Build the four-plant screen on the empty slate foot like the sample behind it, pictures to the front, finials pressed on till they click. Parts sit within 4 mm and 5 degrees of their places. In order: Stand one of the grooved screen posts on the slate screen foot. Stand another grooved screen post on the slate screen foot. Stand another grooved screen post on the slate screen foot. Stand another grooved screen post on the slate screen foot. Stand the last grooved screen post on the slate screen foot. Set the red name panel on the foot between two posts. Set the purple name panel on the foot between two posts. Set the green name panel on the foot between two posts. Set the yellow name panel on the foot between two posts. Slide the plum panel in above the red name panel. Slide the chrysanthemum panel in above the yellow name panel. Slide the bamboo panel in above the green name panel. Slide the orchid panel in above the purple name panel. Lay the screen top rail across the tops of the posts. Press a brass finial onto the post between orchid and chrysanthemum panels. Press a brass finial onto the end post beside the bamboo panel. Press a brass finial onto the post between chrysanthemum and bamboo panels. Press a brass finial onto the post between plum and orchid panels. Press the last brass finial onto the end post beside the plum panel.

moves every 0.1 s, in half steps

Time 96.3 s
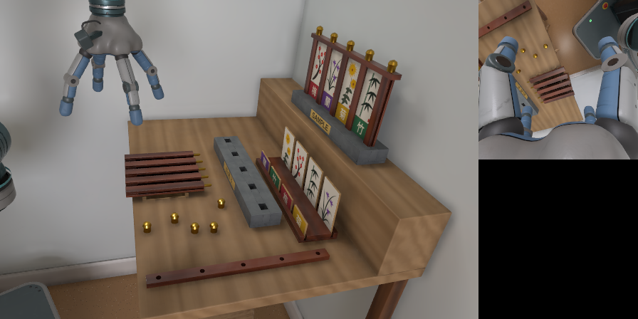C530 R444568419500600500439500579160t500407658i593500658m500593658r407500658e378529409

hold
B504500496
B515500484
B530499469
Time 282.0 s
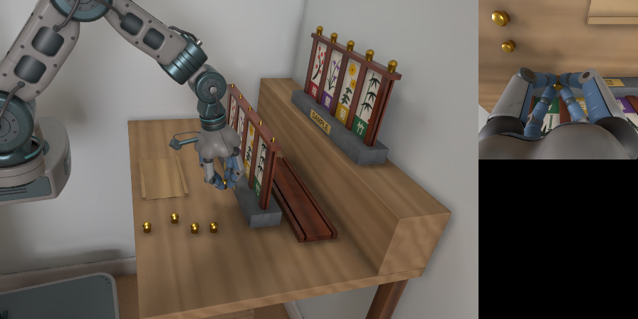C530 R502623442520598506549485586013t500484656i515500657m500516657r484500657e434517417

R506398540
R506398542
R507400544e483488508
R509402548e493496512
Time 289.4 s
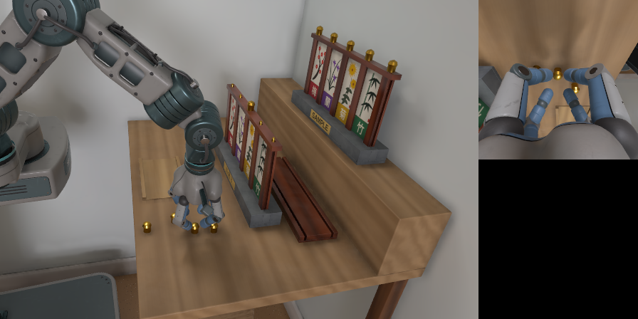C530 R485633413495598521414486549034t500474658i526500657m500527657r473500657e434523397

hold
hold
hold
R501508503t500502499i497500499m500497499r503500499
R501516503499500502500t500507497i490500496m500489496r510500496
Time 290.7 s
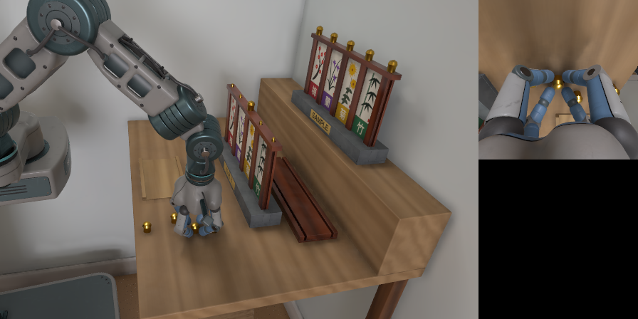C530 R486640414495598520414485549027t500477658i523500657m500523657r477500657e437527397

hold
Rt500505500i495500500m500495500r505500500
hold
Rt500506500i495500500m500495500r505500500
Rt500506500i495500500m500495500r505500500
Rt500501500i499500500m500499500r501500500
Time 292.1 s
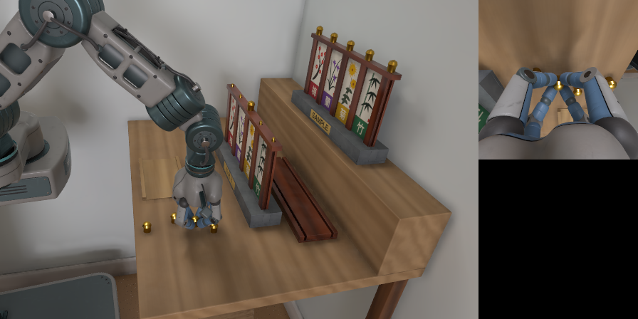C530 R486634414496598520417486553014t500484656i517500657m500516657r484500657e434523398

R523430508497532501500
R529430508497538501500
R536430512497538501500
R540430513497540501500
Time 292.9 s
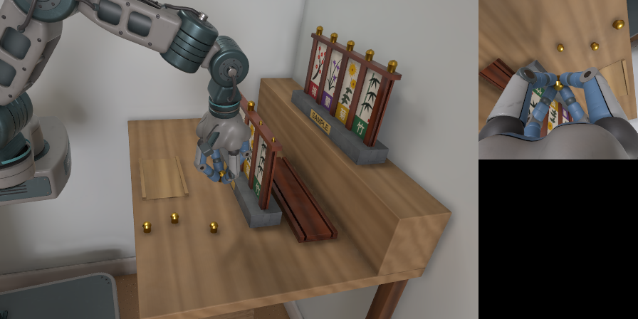C530 R500606419504599516454488588014t500484656i517500657m500516657r484500657e430516402

R541432516500540500500
R545432518501540498500
R548436519501540498500
R551440523501540498500
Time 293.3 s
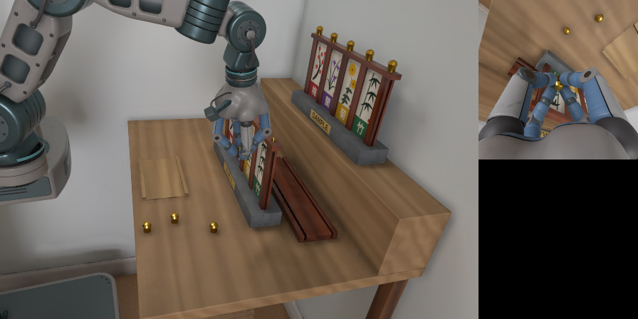C530 R510590422510599513485489598014t500484656i517500657m500516657r484500657e434514405

R553446523501540498500
R553452523503540499500
R552460521503540497500
R543474517503536497500
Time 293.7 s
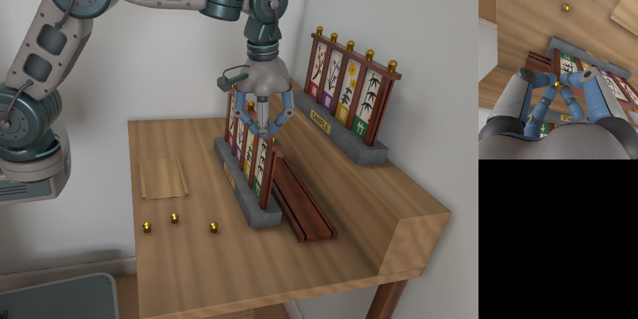C530 R521580427515598511514487598014t500484656i517500657m500516657r484500657e441516410

R532488512502530496500
R519502506501522498500
R509510504501512498500
R504510502501506498500
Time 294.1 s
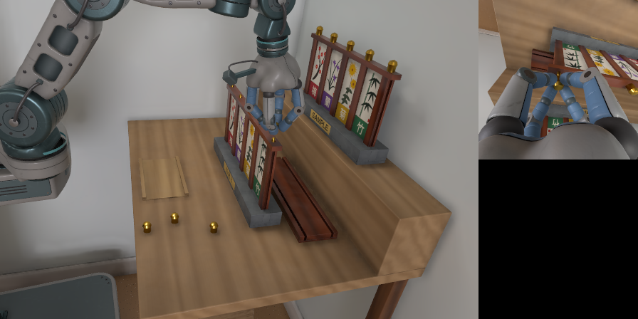C530 R526579429518598509530486594014t500484656i517500657m500516657r484500657e444516412

hold
hold
hold
R499502502501500498500
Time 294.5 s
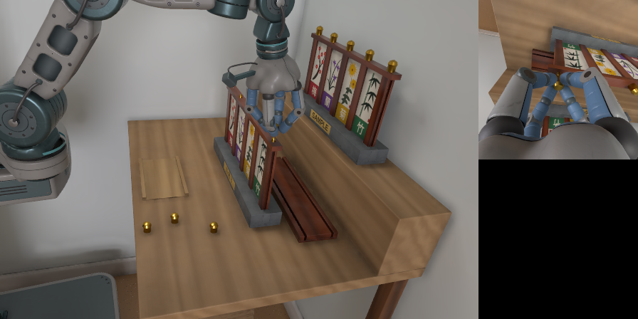C530 R526580429518598509531485594014t500484656i517500657m500516657r484500657e443516412

R501506503502500496500
R502510501502500495500
R502512501
R500512500t500519489i469501479r531501479
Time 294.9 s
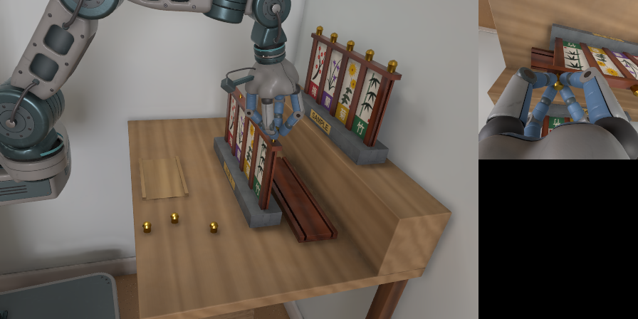C530 R527582429521597510530483594014t500484656i517500657m500516657r484500657e442516412

R499512502
R499510502
R500506500e500506496
hold
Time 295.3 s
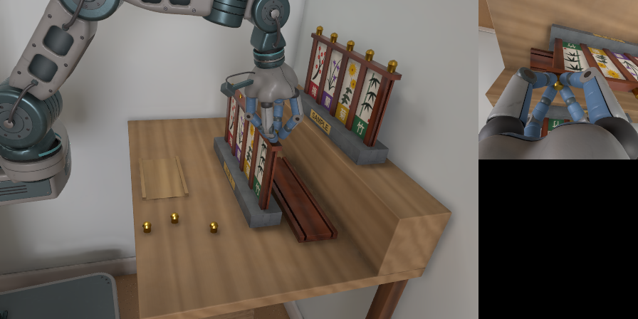C530 R527584429521597510530483594014t500484656i517500657m500516657r484500657e442516412

hold
hold
R500508500
R500514500
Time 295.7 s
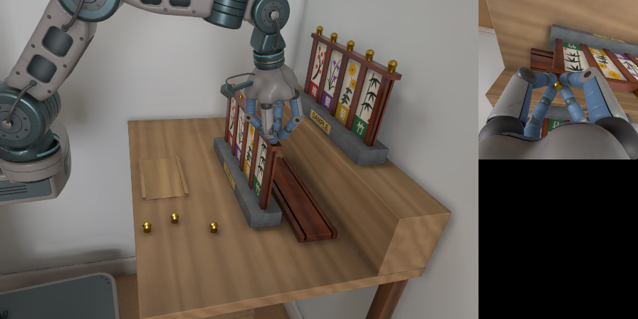C530 R527584429521597510530483594014t500484656i517500657m500516657r484500657e442517411

R500512500
hold
R500506500
R500500500
R500496500
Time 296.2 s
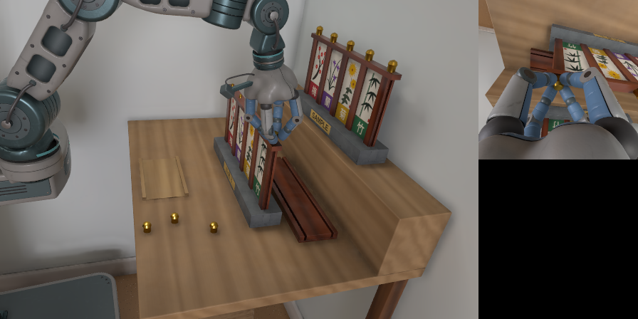C530 R527584429521597511530483594014t500484656i517500657m500516657r484500657e442517411

R500494500
hold
hold
R500496500
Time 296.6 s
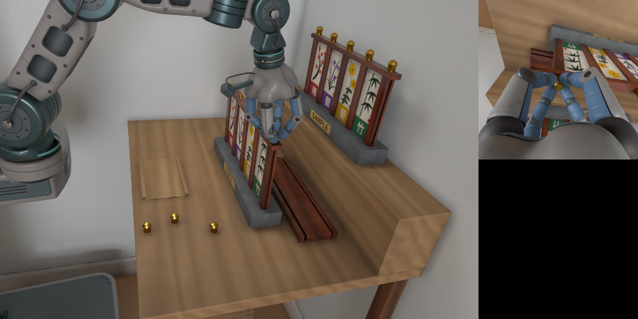C530 R527584429521597511530483594014t500484656i517500657m500516657r484500657e442517411

hold
hold
R500502500t500517490i472501481m500471480r528501481
R500504500t500508496i486501493m500486492r513501493
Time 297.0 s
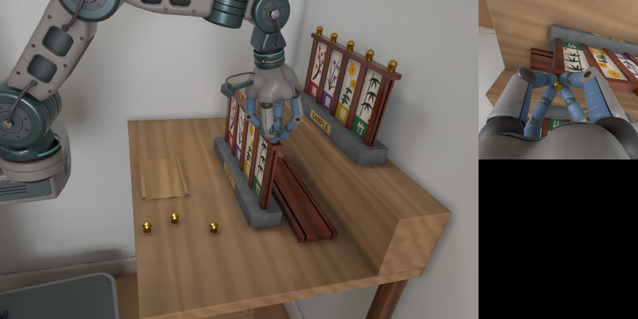C530 R527584429521597511530483594014t500483656i517500657m500516657r484500657e442517411

R498504499t500499500i501500500m500501500r499500500
R498502499t500498500i503500500m500503500r497500500
Rt500496500i504500500m500504500r496500500
Rt500493500i507500500m500508500r492500500
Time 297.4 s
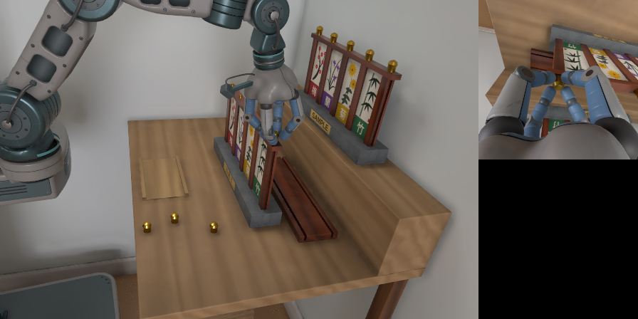C530 R527584429521597510530483594021t500480657i521500657m500520657r480500657e442517411

R500494500t500492500i507500500m500508500r492500500
R498484499i505500500m500505500r495500500
R490472498500504500500
R475468493500508500500t500500501
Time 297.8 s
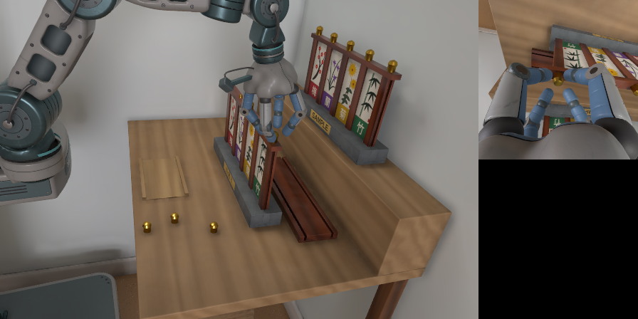C530 R525581429521597510532483593034t500473657i526500657m500526657r474500657e441516411

R452482485499516502500
R434506477499524502500
R429538473499528502500r499500501
R431566472500530504500
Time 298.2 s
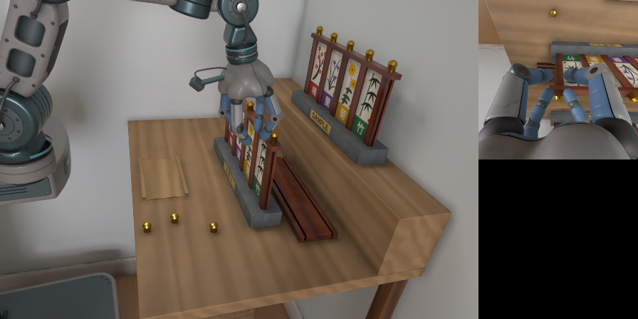C530 R512584424522597506548484586034t500474658i526500657m500526657r474500657e429511409

R443588475500530504500
R454598475499530502500
R463602479499530502500
R467602481499530502500e508514497
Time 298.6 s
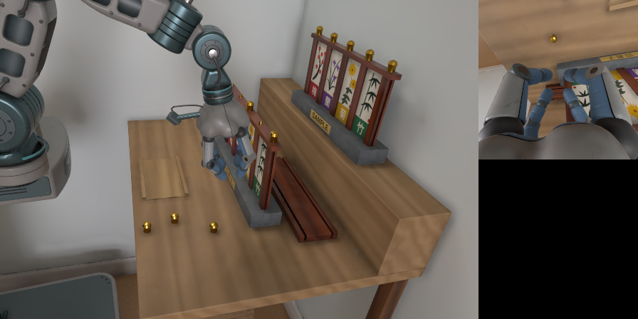C530 R503605419521598501566485574034t500474658i527500657m500526657r473500658e424510408

R470604484499528502500
R470602484500528500500
R476596490500524500500
R484584493500520500500
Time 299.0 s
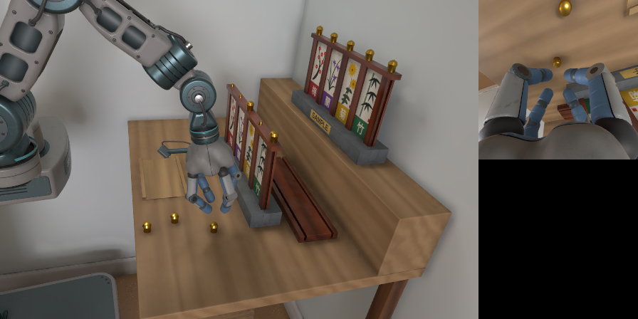C530 R497626416520598497579486560034t500474658i527500657m500526657r473500658e429514408

R490560498500512500500
R496536498
R498516499500502500500
hold
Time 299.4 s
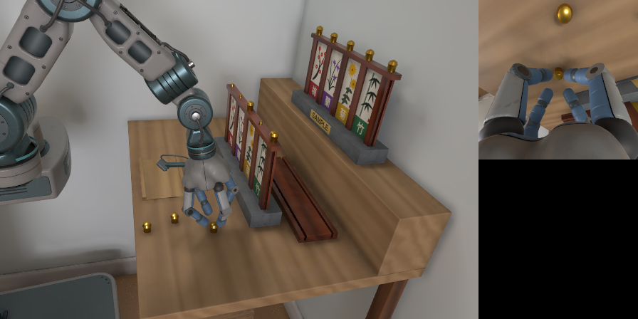C530 R496633416520598496581486556034t500474658i527500657m500526657r473500658e434517410

hold
hold
R502508501t500502499i498500499m500498499r504500498
R503516499501498498500t500508497i490500496m500490496r512500495
R501526498t500503499i497500499m500497499r504500498
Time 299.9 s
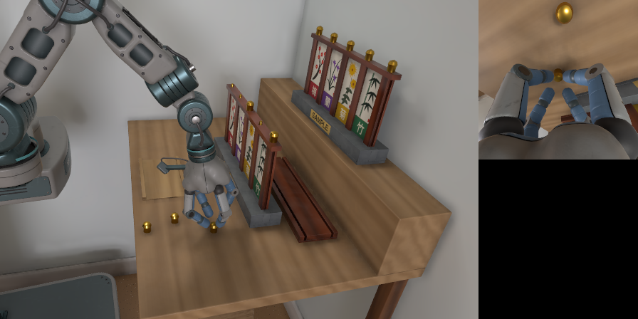C530 R496635416521598497581485557025t500478656i522500655m500522655r479500655e435518410

R499530497t500507497i490500496m500490496r511500496
R501524498t500498502i503500503m500503503r496500503
R502514501498500499500t500502499i497500499m500497499r503500499
R500506500t500504499i495500498m500495498r505500498
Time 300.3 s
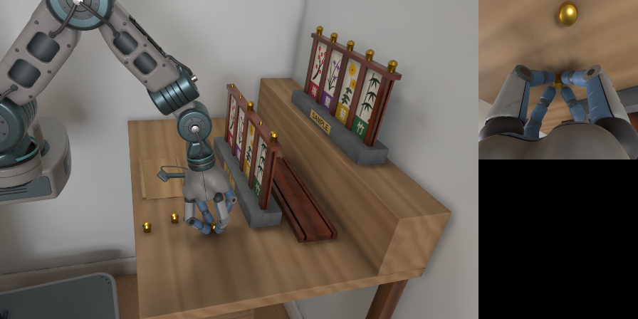C530 R496640415521598496581485557021t500480656i520500655m500519655r481500655e438520410

Rt500497501i503500502m500504502r496500502
Ri505500503r494500503
Ri506500503m500507503r492500503
Ri503500501m500503501r496500501
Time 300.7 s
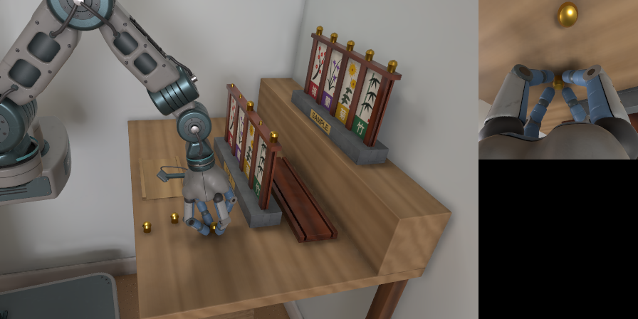C530 R496640415521598496581485557028t500476657i523500657m500523657r477500657e438520410

Rt500504500i496500500m500496500r504500500
R500500500i495500500r505500500
Rt500504500i495500500r505500500
Rt500504500i495500500m500496500r505500500
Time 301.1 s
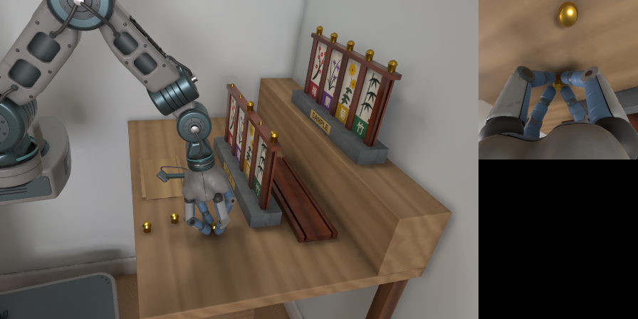C530 R496640415521598496581485557020t500481657i519500657m500519657r481500657e438520410

Rt500504500i495500500m500496500r505500500
Rt500504500i499500500m500496500r502500500
Rt500504498i492500496m500493497r507500496
Rt500512493i480500488m500481489r520500488
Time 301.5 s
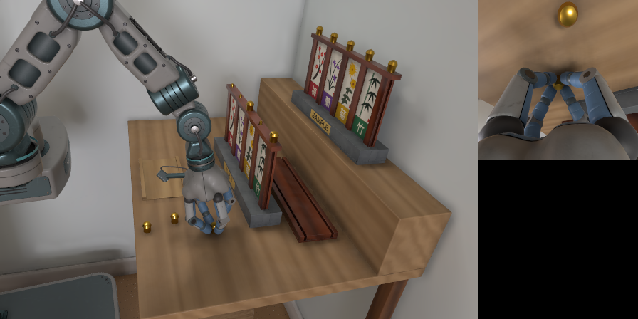C530 R496640415521598496581485557016t500483657i517500658m500518658r483500658e438520410

Rt500519488i469500480m500470480r531500480
Rt500520487i468500478m500469478r532500478
R500494500
R500484500t500519489
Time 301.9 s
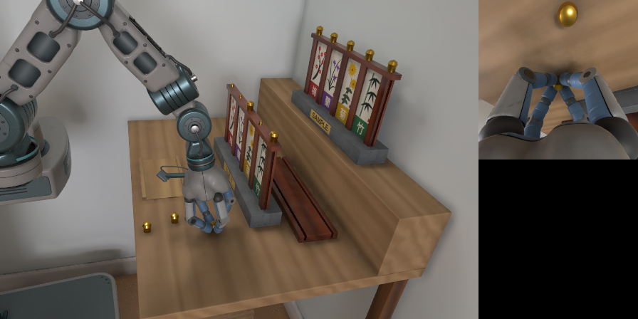C530 R497639415521598496581485557013t500484656i516500657m500516657r484500657e438520410

R503464503r531500479
R507440510
R514420522
R520408533
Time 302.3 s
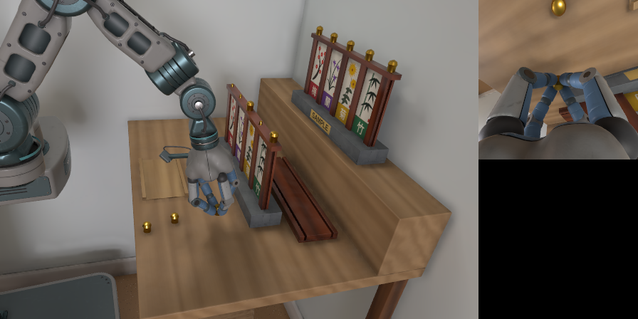C530 R499625418521598496581485557013t500484656i516500657m500516657r484500657e432515410

R524404544
R526402551
R524402550
R524402550
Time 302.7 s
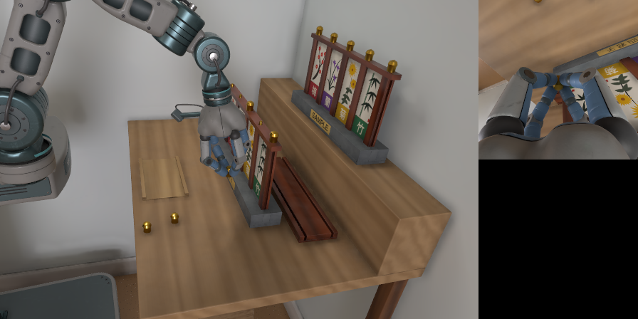C530 R504605428521598496581485557013t500484656i516500657m500516657r484500657e427511413

R527404553e501498518
R532408556
R540414557
R551424562
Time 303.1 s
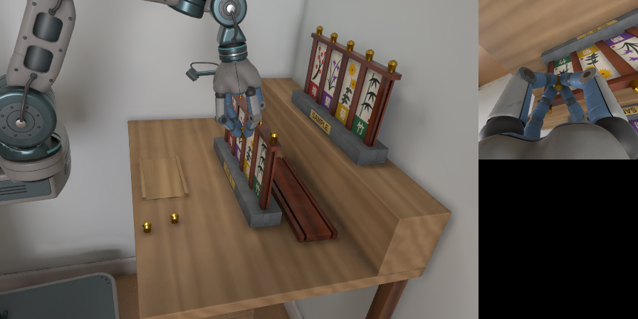C530 R511585440521598496581485557013t500484656i516500657m500516657r484500657e429510418

R553442563
R550462555500500500500
R538484538
R523502521
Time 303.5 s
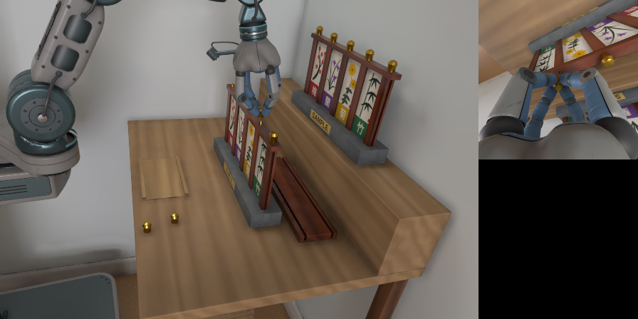C530 R520579450520598496581485557013t500484656i516500657m500516657r484500657e439513428

R509506509
hold
hold
R500502500
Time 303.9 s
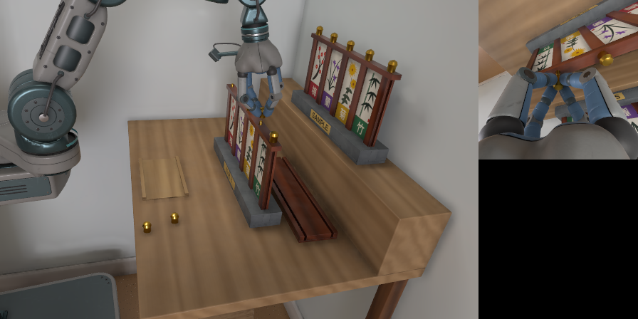C530 R521579451521598496581485557013t500484656i516500657m500516657r484500657e440514429

hold
hold
R500504500
R499508497500502500500
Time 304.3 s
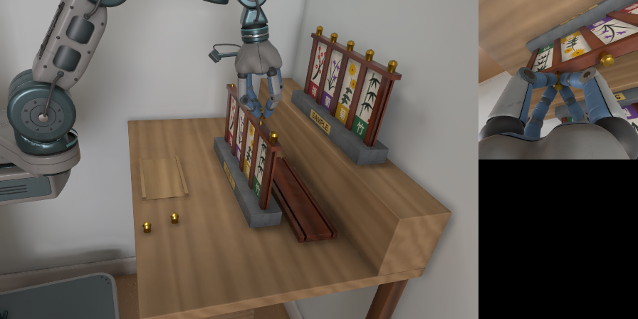C530 R521580450521598496581485557013t500484656i516500657m500516657r484500657e440514429

R499512497
R501512498
R500510500
R500510500
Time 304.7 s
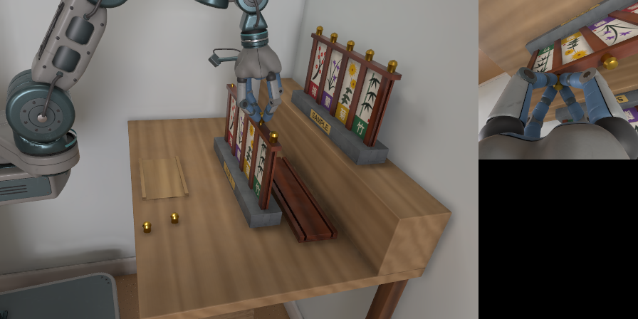C530 R521583450521598496581485557013t500484656i516500657m500516657r484500657e441514428

Rt500518490m500469478
hold
R500500500
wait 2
R500508500
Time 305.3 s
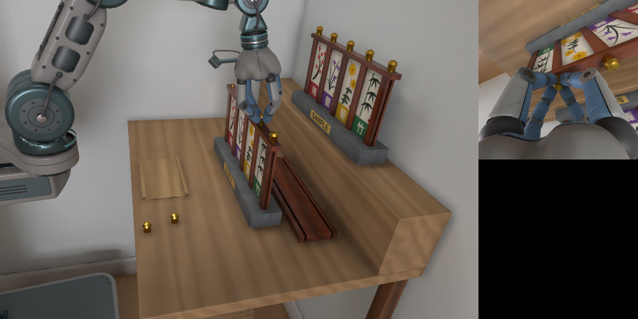C530 R521583450521598496581485556013t500484656i516500657m500516657r484500657e441514428

R500514500
R500512500
hold
R500502500
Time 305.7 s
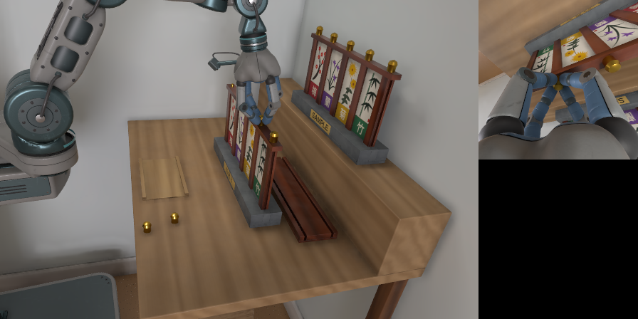C530 R521584450521598496581484556013t500484656i516500657m500516656r484500657e441514428

R500496500
R500492500
R500490500
hold
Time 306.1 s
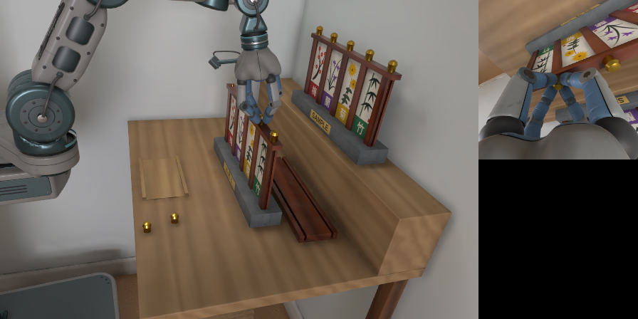C530 R521583450521598496581485557013t500484656i516500657m500516656r484500657e441514428

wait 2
R498498499t500509495i483500491m500483491r517500491
R498502499t500499500i501500500m500499500r499500500
R498502499t500498500i502500500m500502500r498500500
R498502499t500496500i504500500m500504500r496500500
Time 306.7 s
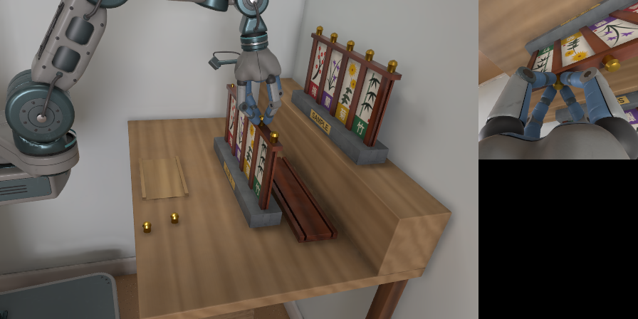C530 R521584450521598496581485556017t500482657i518500657m500518657r482500657e441514428

Rt500493500i507500500m500508500r492500500
R500500500t500492501i508500500m500508500r492500500
R500492500t500495501i506500500
R497482501500498500500
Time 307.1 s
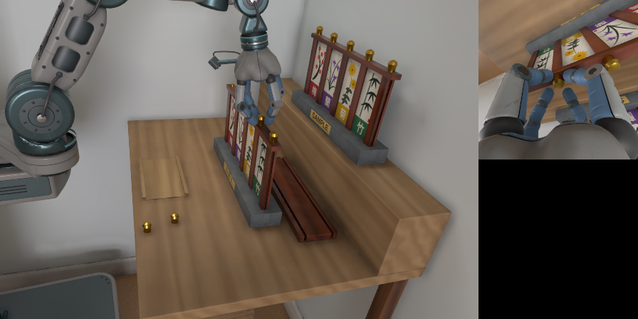C530 R521583450521598496581485556032t500474657i526500657m500526657r475500657e441514428

R491470496500494500500m500501500
R479466488499488502500
R454478475499480502500
R432502466501472503500
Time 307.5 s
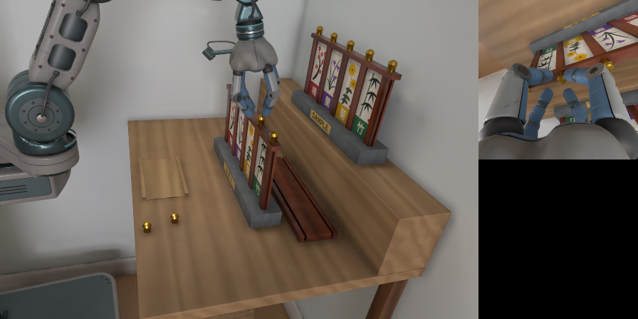C530 R516578448520598497576486563034t500474657i527500657m500527657r473500657e436511425

R419526456501468503500
R416548452501466503500
R420566454501466503500
R425576456501466503500
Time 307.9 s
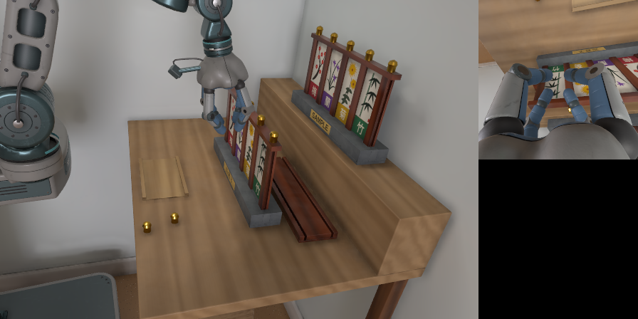C530 R499587439520598502559486580034t500474657i527500657m500527657r473500657e420507413

R433584458499466502500
R440588458500468500500
R441590456502468501500e475504472
R440590458502466501500e485512474
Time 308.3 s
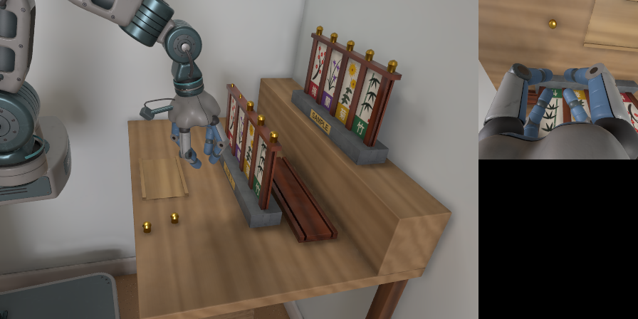C530 R486605430518598507538486591034t500474657i527500657m500527657r473500657e413507407

R441590461500466500500e493508482
R445588465501466498500e504508486
R459586473501468498500e519512491
R471576481501474498500e530516496
